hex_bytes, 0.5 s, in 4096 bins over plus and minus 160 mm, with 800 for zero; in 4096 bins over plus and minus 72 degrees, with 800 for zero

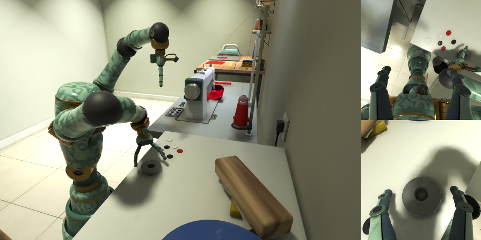R -96 398 585, 31 64 -70, -91 0 -41, 83, tips 0 -49 96, 0 48 97. L -73 191 813, 0 100 0, 7 0 -100, 83, tips 0 50 96, 0 -49 97. Camera 1365, 0 40 92, 100 0 0

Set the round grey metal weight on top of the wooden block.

7498018A1800800800000800800800800800800800800800800800800000800800800800800800
